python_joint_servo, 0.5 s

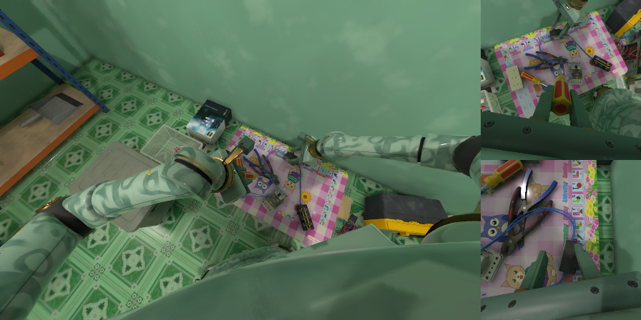R joints 57 62 -77 90 73 -24 156, 525 -334 353, 33 33 -89, 84 -54 11, 45. L joints 74 17 -77 128 72 -103 47, 424 -68 588, 13 -48 -87, -98 -17 -5, 25. Torso joints 18. Camera 298 -17 1013, 38 -11 -92, -29 -96 0
right.servo_j([0.990, 1.089, -1.339, 1.568, 1.273, -0.427, 2.718])
right.gripper.move(0.045)
left.servo_j([1.286, 0.295, -1.345, 2.242, 1.263, -1.793, 0.827])
left.gripper.move(0.025)
torso.move(0.018)

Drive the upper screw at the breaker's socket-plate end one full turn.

right.servo_j([0.525, 1.061, -0.879, 1.491, 2.039, -0.199, 1.837])
right.gripper.move(0.049)
left.servo_j([1.287, 0.295, -1.345, 2.244, 1.265, -1.795, 0.829])
left.gripper.move(0.015)
